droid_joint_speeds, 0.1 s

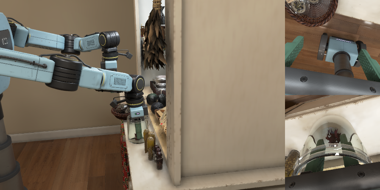R joints 72 -7 -99 37 -98 69 -132, 547 18 8, 7 1 -100, 0 100 1, 29. L joints 66 41 -66 101 74 -101 -125, 456 206 157, -1 0 -100, 0 -100 0, 102. Torso joints 359. Camera 460 -959 485, 11 95 -31, 99 -12 -4

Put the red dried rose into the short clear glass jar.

[0.02, 0.02, 0.00, 0.05, 0.00, 0.02, 0.02, 0.75, 0.00, 0.00, 0.00, 0.00, 0.00, 0.00, 0.00, 0.07, 0.000]
